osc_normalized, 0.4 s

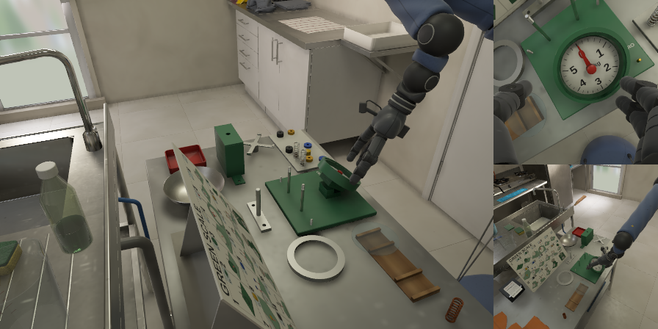R 644 -237 116, 46 -7 -88, -56 -79 -23, 120, tips 0 -72 177, 15 71 178, -15 70 178. Base. Camera 1149 415 650, -25 -79 -55, -95 32 -3

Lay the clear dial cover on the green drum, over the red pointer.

[0.038, 0.201, -0.022, 0.023, 0.139, -0.157, -0.59, 0.000, 0.000, 0.000, 0.000, 0.000, 0.000, 0.000, 0.000, 0.000, 0.000, 0.000, 0.000]
